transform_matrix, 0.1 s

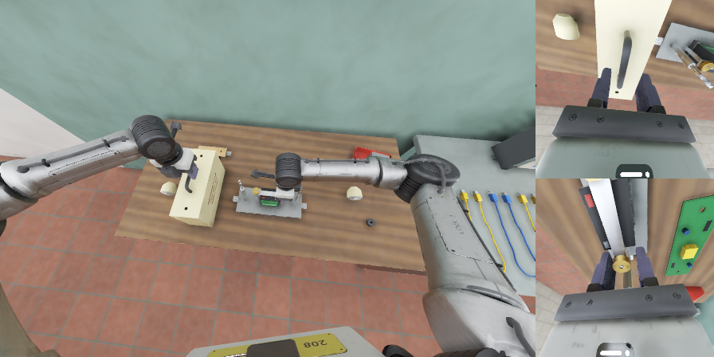R 425 -89 132, -1 -1 -100, 98 -21 -1, 34. L 489 215 239, 0 0 -100, -22 -98 0, 40. Base. Head -7 66. Camera 218 -8 738, 40 -5 -91, -11 -99 0
right matrix: 0.213 0.977 -0.011 0.425 0.977 -0.213 -0.006 -0.089 -0.009 -0.010 -1.000 0.132; gripper: 0.034
left matrix: 0.976 -0.219 -0.001 0.489 -0.219 -0.976 -0.003 0.215 -0.001 0.003 -1.000 0.239; gripper: 0.040
base: 0.000 0.000 0.000
head: -0.115 1.151

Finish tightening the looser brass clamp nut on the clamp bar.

right matrix: 0.196 0.981 -0.002 0.422 0.981 -0.196 0.001 -0.090 0.001 -0.002 -1.000 0.134; gripper: 0.033
left matrix: 0.976 -0.219 0.000 0.492 -0.219 -0.976 -0.002 0.217 0.001 0.002 -1.000 0.240
